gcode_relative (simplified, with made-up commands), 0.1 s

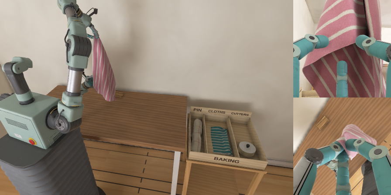R 473 -138 1579, 55 -15 -82, -82 -29 -49, 0, tips 0 -4 148, 10 8 148, -5 5 148. L 509 -84 1289, 0 -78 62, -87 31 39, 46, tips 0 31 147, 26 -16 147, -27 -16 146. Base. Camera -457 -853 1880, 77 32 -55, 38 -93 -2

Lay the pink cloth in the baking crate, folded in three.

T1 G91 G1 X0.0 Y0.0 Z0.0 A0.0 B0.0 C0.0 S15.7
T2 G91 G1 X-0.4 Y-3.3 Z7.5 A-0.1 B0.0 C0.0 S45.8
